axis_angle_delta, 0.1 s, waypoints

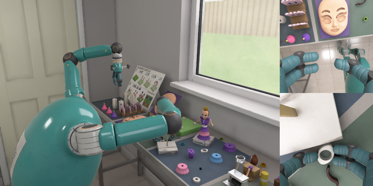R 500 31 4, 0 0 -100, -86 51 0, 24, tips 0 -23 129, 12 19 131, -12 18 131. L 347 370 261, 0 0 -100, 0 -100 0, 26, tips 0 22 129, 12 -21 130, -12 -21 130. Base. Camera -15 -1085 675, 31 90 -30, 94 -33 -1

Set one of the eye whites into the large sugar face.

right position: 0.0 0.0 -0.1; rotation: -0.18 -0.06 0.98 0.5; gripper: 0.9; thumb: 0.0 0.2 -0.1; index: 0.0 -0.2 -0.1; middle: 0.0 -0.1 -0.1
left position: 0.0 0.0 0.0; gripper: 2.6; thumb: 0.0 0.0 0.0; index: 0.0 0.0 0.0; middle: 0.0 0.0 0.0
